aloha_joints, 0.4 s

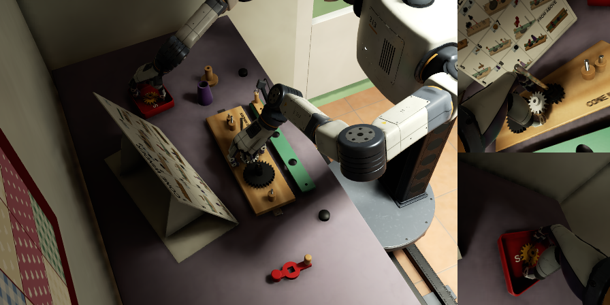R joints 82 42 -94 71 50 -68 78, 710 -354 20, 0 0 -100, 79 -61 0, 67, tips 15 8 124, 23 87 125, 6 92 124, -10 40 65, -21 39 58. L joints 97 19 -112 109 51 -74 103, 528 10 37, 0 0 -100, -100 -3 0, 67, tips 15 -6 125, 23 -87 126, 6 -87 125, -10 -41 64, -21 -39 58. Torso joints 613. Base. Camera 866 853 1252, -19 -57 -80, -92 39 -6
[1.689, 0.336, -1.954, 1.903, 0.889, -1.291, 1.795, 0.69, 0.015, -0.006, 0.125, 0.023, -0.087, 0.126, 0.006, -0.087, 0.125, -0.010, -0.041, 0.064, -0.021, -0.039, 0.058, 1.428, 0.732, -1.634, 1.231, 0.881, -1.181, 1.358, 0.70, 0.015, 0.008, 0.124, 0.023, 0.087, 0.125, 0.006, 0.092, 0.124, -0.010, 0.040, 0.065, -0.021, 0.039, 0.058, 0.613, 0.000, 0.000, 0.000]

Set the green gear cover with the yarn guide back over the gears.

[1.786, 0.398, -1.904, 1.984, 0.987, -1.328, 1.752, 0.69, 0.015, -0.006, 0.125, 0.023, -0.088, 0.126, 0.006, -0.088, 0.125, -0.010, -0.040, 0.066, -0.021, -0.039, 0.059, 1.505, 0.781, -1.605, 1.357, 0.913, -1.281, 1.333, 0.63, 0.015, 0.008, 0.124, 0.023, 0.086, 0.126, 0.006, 0.086, 0.126, -0.010, 0.040, 0.065, -0.021, 0.039, 0.060, 0.613, 0.000, 0.000, 0.000]
